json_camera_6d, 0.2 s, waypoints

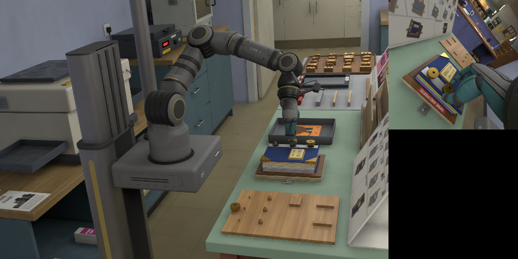R 282 27 1352, 10 93 34, -30 36 -88, 17, tips 13 19 104, 13 58 105, 6 38 53. Base. Camera 588, -10 -94 -34
{"arm": {"position": [0.282, 0.027, 1.352], "rotation": [0.949, 0.011, -0.314, -0.297, 0.360, -0.885], "gripper": 0.017, "thumb": [0.013, 0.019, 0.104], "index": [0.013, 0.058, 0.105], "middle": [0.006, 0.038, 0.053]}, "base": [0.000, 0.000, 0.000]}

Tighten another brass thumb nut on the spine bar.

{"arm": {"position": [0.281, 0.027, 1.353], "rotation": [0.937, -0.204, 0.283, 0.334, 0.294, -0.896], "gripper": 0.017, "thumb": [0.013, 0.018, 0.104], "index": [0.013, 0.060, 0.105], "middle": [0.006, 0.036, 0.058]}, "base": [0.000, 0.000, 0.000]}
